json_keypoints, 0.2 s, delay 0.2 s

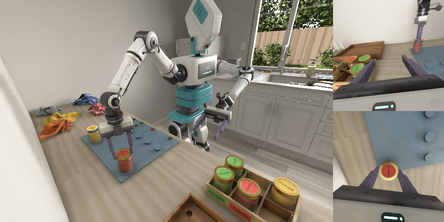R 159 -695 970, 0 0 -100, 31 95 0, 67. L 383 -379 1021, 9 -96 -27, -100 -9 2, 100. Base. Camera 714 -909 1419, -68 61 -42, 69 72 -7
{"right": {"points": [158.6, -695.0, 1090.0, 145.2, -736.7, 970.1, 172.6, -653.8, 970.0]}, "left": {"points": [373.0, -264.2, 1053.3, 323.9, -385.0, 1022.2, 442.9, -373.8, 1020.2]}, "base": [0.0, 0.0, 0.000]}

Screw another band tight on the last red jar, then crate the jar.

{"right": {"points": [186.4, -668.8, 1120.3, 195.2, -708.5, 1000.3, 178.0, -629.0, 1000.3]}, "left": {"points": [372.9, -264.0, 1053.5, 323.8, -384.8, 1022.5, 442.8, -373.6, 1020.5]}, "base": [0.1, 0.0, 0.000]}
